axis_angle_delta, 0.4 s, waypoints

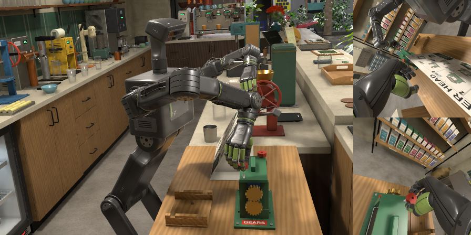R 447 -202 215, 1 0 -100, -7 -100 0, 28, tips 15 27 124, 22 69 125, 4 71 125, -12 64 122, -28 67 110. L 302 311 322, 22 -5 -97, 3 100 -5, 25, tips 15 -27 124, 21 -67 126, 3 -67 125, -13 -67 121, -27 -69 109. Base. Camera 861 -1384 767, -47 84 -28, 88 47 -7

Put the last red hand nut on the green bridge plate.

right position: 0.0 -0.1 -0.2; rotation: -0.02 -0.07 -1.00 1.0; gripper: 1.3; thumb: 0.1 1.8 -0.5; index: -0.1 -1.1 -0.2; middle: 0.0 -0.8 -0.2; ring: 0.0 0.1 0.0; little: 0.0 0.0 0.0
left position: 0.0 0.2 -0.1; rotation: -0.77 0.53 0.36 0.1; gripper: 2.5; thumb: 0.0 0.0 0.0; index: 0.0 0.0 0.0; middle: 0.0 0.0 0.0; ring: 0.0 -0.1 0.0; little: 0.0 0.0 0.0
base: 0.0 0.0 0.0
